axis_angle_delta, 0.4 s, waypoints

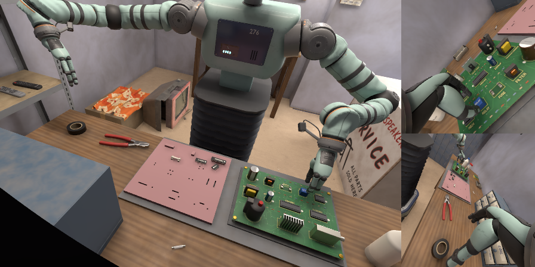R 400 -500 202, -1 0 -100, 51 86 0, 81, tips 13 -10 103, 18 89 104, 3 90 105. L 419 310 72, 0 0 -100, -100 0 0, 14, tips 13 -21 104, 13 -58 106, 5 -36 62. Camera 888 86 525, -76 -18 -62, -32 94 11

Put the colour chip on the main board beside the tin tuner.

right position: -0.1 0.0 0.0; rotation: 0.16 -0.59 -0.79 0.6; thumb: 0.0 0.0 0.0; middle: 0.0 0.0 0.0
left position: 0.0 0.0 -0.1; gripper: 4.5; thumb: 0.0 2.4 0.1; index: 0.0 -2.5 0.0; middle: 0.0 -0.1 0.1
